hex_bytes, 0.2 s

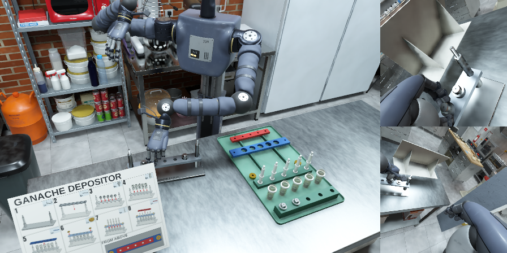R -287 512 1201, 0 100 0, -40 0 -92, 96, tips 15 -12 123, 21 106 124, 4 106 125, -13 107 122, -28 104 102. L -129 820 851, -2 100 -2, 27 3 96, 21, tips 15 -28 124, 24 -64 126, 5 -64 125, -10 -43 56, -22 -42 51. Base. Camera 914, 1 60 80, 100 -2 0

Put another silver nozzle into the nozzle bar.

80080080080080080000080080080080080080080080080080080080080080080080480982F800800800EF0800800800800800800800800800800800800800800800800800800
